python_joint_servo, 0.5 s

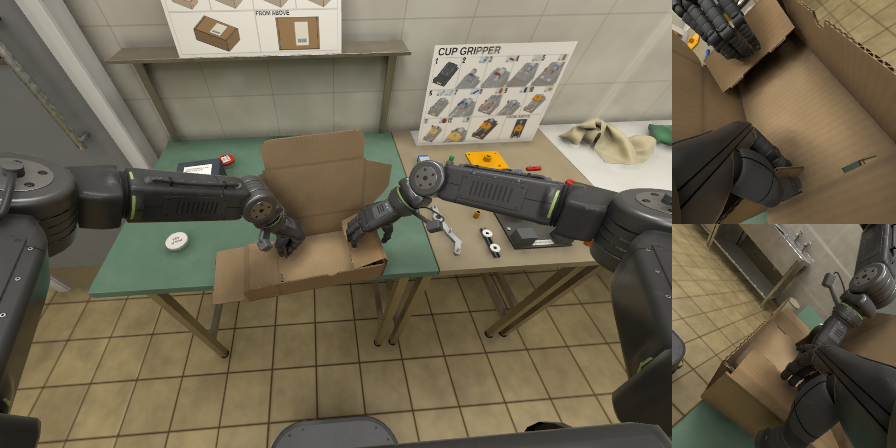R joints 75 44 -96 89 116 -49 -67, 499 -112 912, 5 6 -100, -9 99 6, 59, tips 12 4 104, 17 75 105, 3 76 105, -11 76 102, -23 74 92. L joints 90 26 -121 87 91 -40 -10, 516 88 865, -5 33 -94, -34 88 33, 0, tips 15 -30 104, 18 -42 105, 4 -42 104, -10 -41 102, -23 -39 92. Torso joints 771. Base. Camera 125 -8 1437, 63 -4 -77, -7 -100 0
right.servo_j([1.314, 0.764, -1.669, 1.554, 2.024, -0.857, -1.174])
right.gripper.move(0.059)
right.move_thumb(0.012, 0.004, 0.104)
right.move_index(0.017, 0.075, 0.105)
right.move_middle(0.003, 0.076, 0.105)
right.move_ring(-0.011, 0.076, 0.102)
right.move_little(-0.023, 0.074, 0.092)
left.servo_j([1.566, 0.457, -2.119, 1.517, 1.585, -0.702, -0.174])
left.gripper.move(0.000)
left.move_thumb(0.015, -0.030, 0.104)
left.move_index(0.018, -0.042, 0.105)
left.move_middle(0.004, -0.042, 0.104)
left.move_ring(-0.010, -0.041, 0.102)
left.move_little(-0.023, -0.039, 0.092)
torso.move(0.771)
base.move(0.000, 0.000, 0.000)

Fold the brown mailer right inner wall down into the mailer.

right.servo_j([1.321, 0.747, -1.682, 1.544, 1.985, -0.846, -1.172])
right.gripper.move(0.048)
right.move_thumb(0.013, 0.015, 0.104)
right.move_index(0.017, 0.068, 0.105)
right.move_middle(0.003, 0.073, 0.105)
right.move_ring(-0.011, 0.072, 0.102)
right.move_little(-0.023, 0.073, 0.092)
left.servo_j([1.540, 0.439, -2.122, 1.467, 1.618, -0.727, -0.219])
left.move_thumb(0.014, -0.046, 0.099)
left.move_index(0.017, -0.034, 0.102)
left.move_middle(0.004, -0.041, 0.103)
left.move_little(-0.023, -0.040, 0.092)
torso.move(0.770)
